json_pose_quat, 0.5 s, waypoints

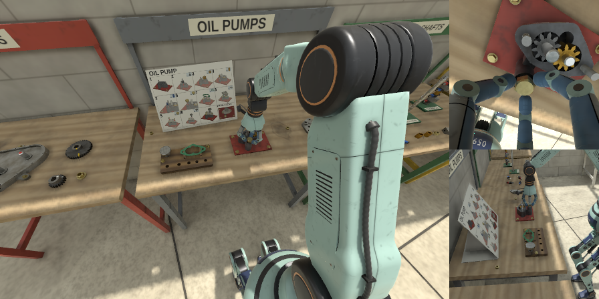R 488 -44 81, 0 0 -100, -13 -99 0, 27, tips 0 -21 146, 20 10 146, -18 12 146. Base. Camera 47 191 633, 59 -16 -79, -25 -97 0
{"arm": {"position": [0.488, -0.044, 0.081], "rotation": [0.001, 0.998, -0.064, 0.001], "gripper": 0.027, "thumb": [0.000, -0.021, 0.146], "index": [0.020, 0.010, 0.146], "middle": [-0.018, 0.012, 0.146]}, "base": [0.000, 0.000, 0.000]}

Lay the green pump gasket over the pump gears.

{"arm": {"position": [0.489, -0.042, 0.098], "gripper": 0.045, "thumb": [0.000, -0.036, 0.146], "index": [0.031, 0.018, 0.146], "middle": [-0.031, 0.018, 0.147]}}
